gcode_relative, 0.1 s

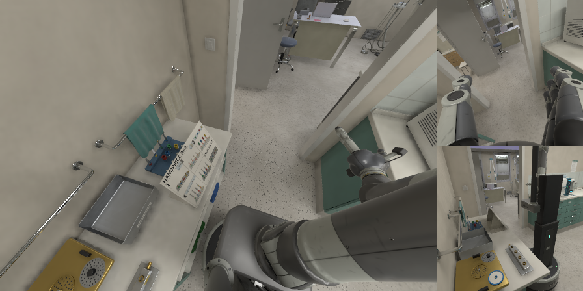R 533 -251 402, 96 -9 -27, -18 -91 -36, 152, tips 0 -92 176, 30 90 178, 0 90 178, -30 90 178. Base. Camera 7 180 904, 54 19 -82, 33 -95 0

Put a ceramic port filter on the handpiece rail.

M100 (base) 26.6 0.0 0.0
